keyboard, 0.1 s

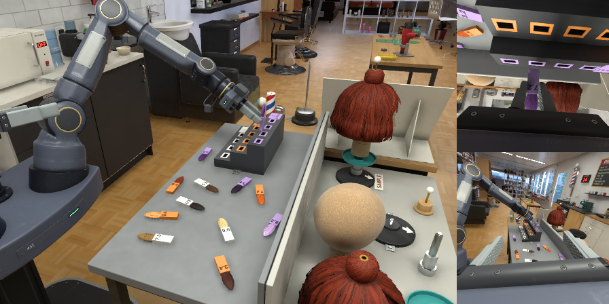R -326 201 525, 62 7 78, 77 -24 -59, 110. L 87 404 968, 76 58 -30, 37 0 93, 21. Base. Camera 559, -1 48 88, 100 2 0

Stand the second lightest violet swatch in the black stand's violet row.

R> w1 L> d1 w1 x20
